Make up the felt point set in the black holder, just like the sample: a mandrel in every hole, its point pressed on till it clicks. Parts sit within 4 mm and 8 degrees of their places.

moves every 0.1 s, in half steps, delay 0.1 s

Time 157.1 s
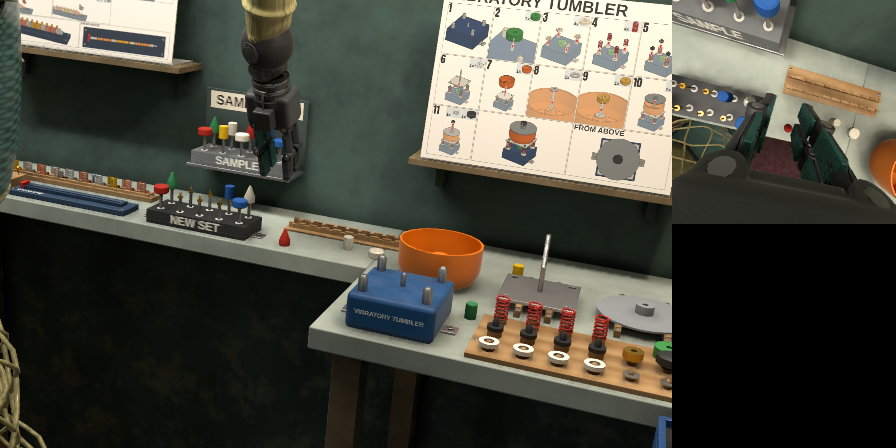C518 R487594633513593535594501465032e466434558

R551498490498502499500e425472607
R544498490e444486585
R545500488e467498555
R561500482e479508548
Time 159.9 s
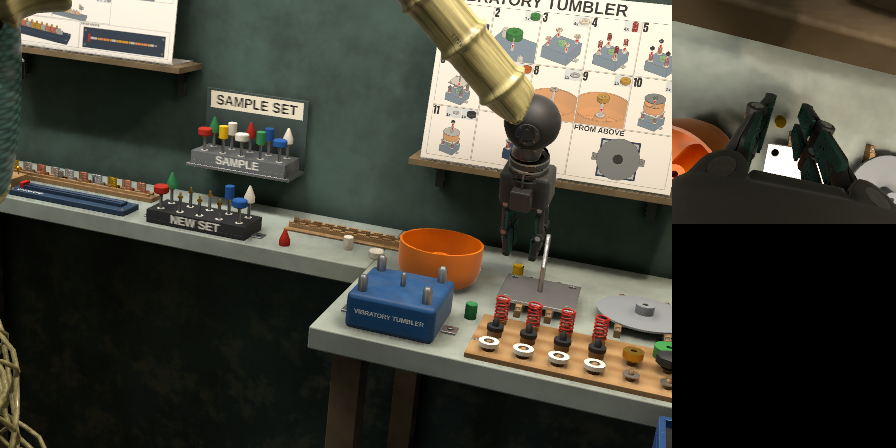C518 R588613608514594531591500459032e488483586

hold
R500502500
R501510503
R501520506
R503524507
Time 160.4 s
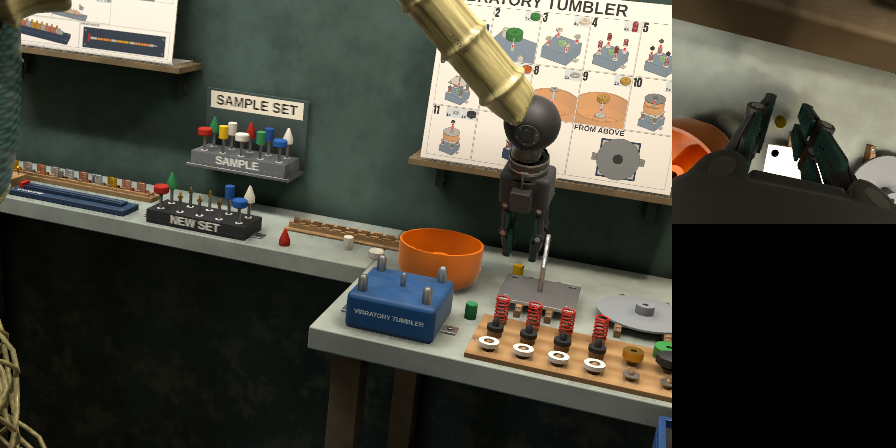C518 R588615608514594531591500459032e489485586

R503522507
R501518506
R500514504
hold
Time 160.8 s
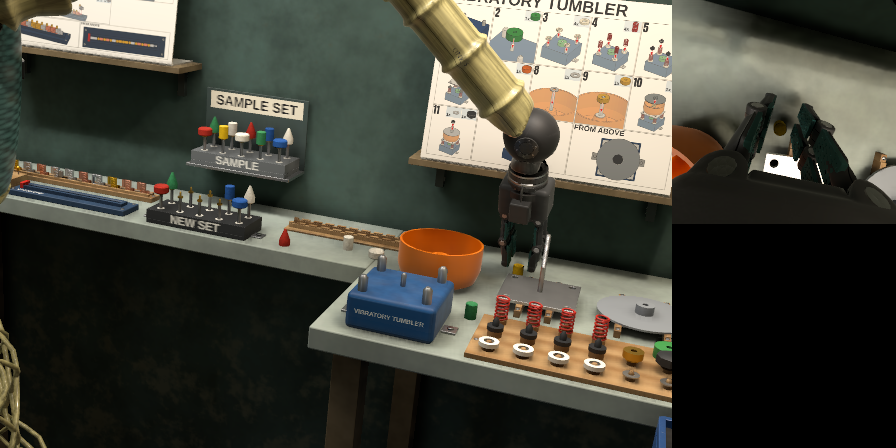C518 R589620609514594531591500459032e490488586

hold
R500498500500500500468
hold
hold
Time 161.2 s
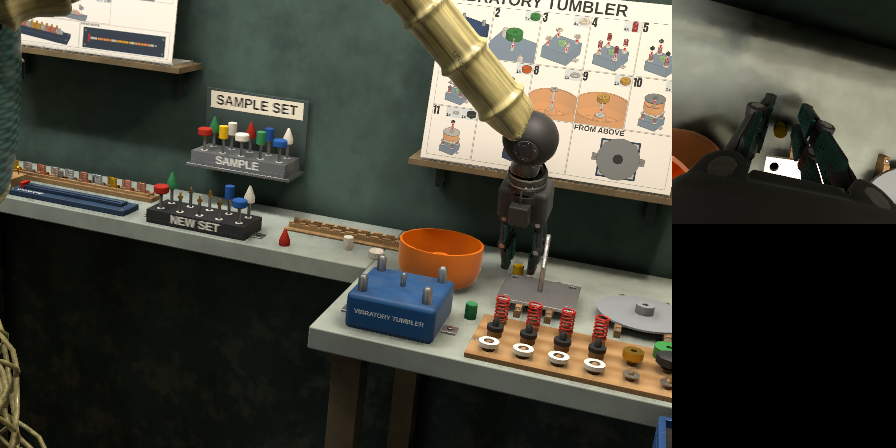C518 R589620609514594531591500459027e490488586

hold
R500496500
R496480495
R489462491e487466501
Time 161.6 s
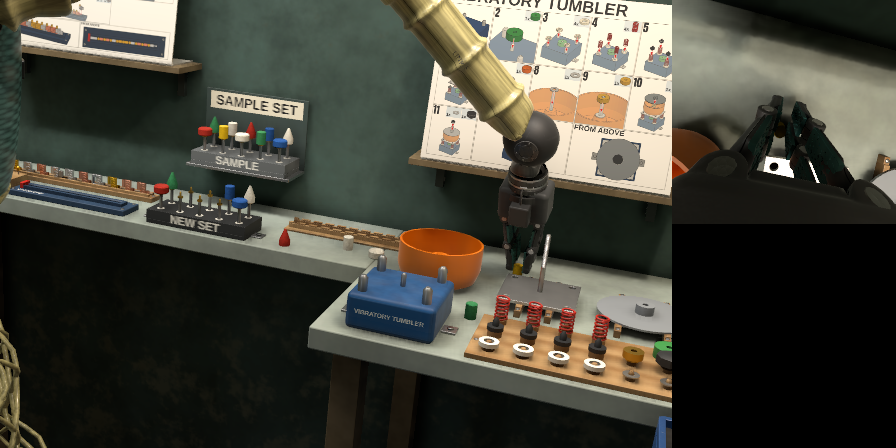C518 R589620609514594531591500459015e490487586

R472448496e477448507
R452442505500498500500e465432511
R434436515e454418513
R421436521e446414518
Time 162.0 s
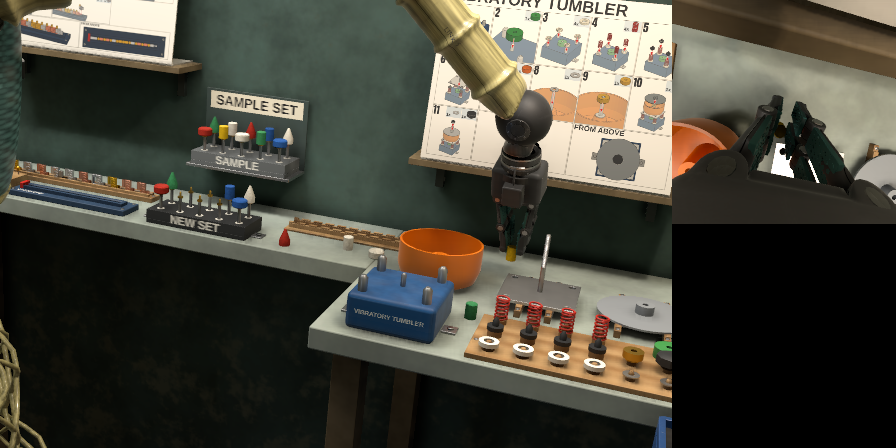C518 R582609609514594531592500460015e482472587

R408442525499498502500e441416519
R403452526499496502500e439424518
R399466528e440432516
R396476529e442438513
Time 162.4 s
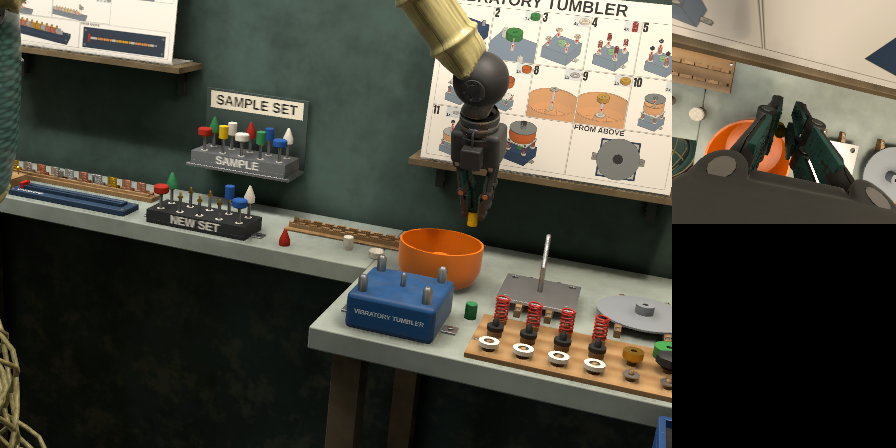C518 R562597614514594531592499461015e469455590

R394486530501498503500e446446511
R394492530e451452507
R394496530e455456504
R392496529499498502500e454456502
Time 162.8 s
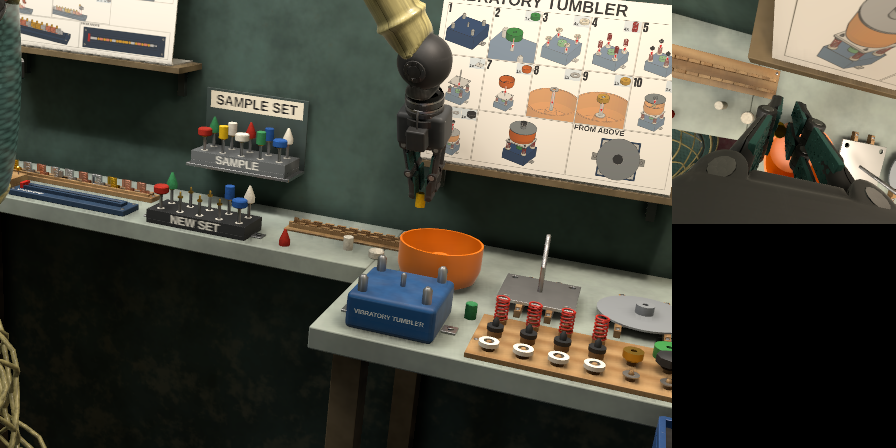C518 R540594620514594532592500462015e458444591

R392496529e456460498
R392494529e458462495
R394494530502498501500e462464493
R394496530502496501500e467466489
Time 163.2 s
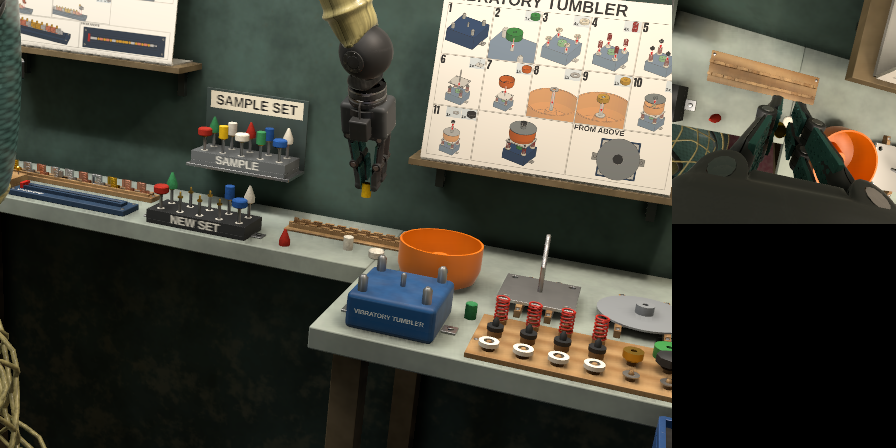C518 R517593626513594531593499462015e449435590

R394496530e473468483
R395496528499498502500e480470475
R395496528e492474464
R396498526
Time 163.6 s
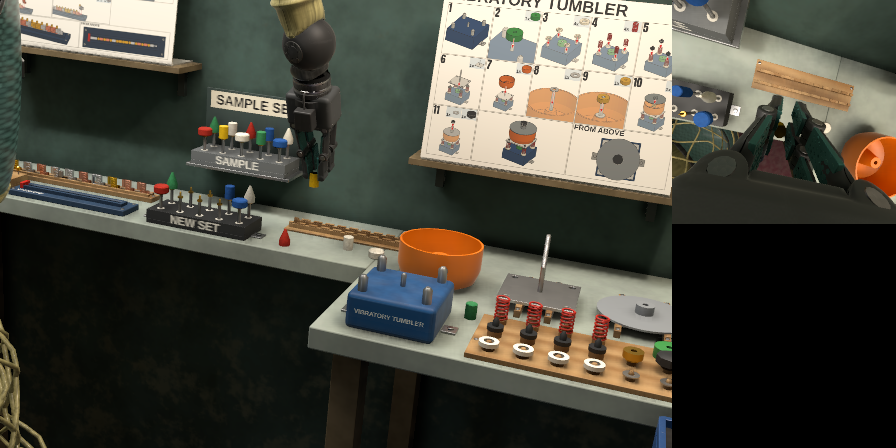C518 R494593632513594531593499464015e446429583

R407498524501498503500
R422498519e569512409
R424498518e565522428
R413498525500498500500e553526451
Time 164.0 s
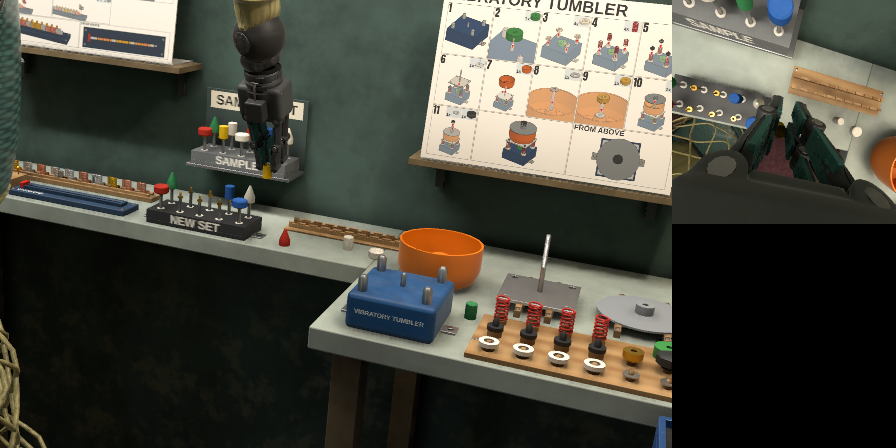C518 R475592637512594532593500464015e459430566

R398500530e543530477
R392506529500498500500e533530504
R397510527502496501500
R406516525
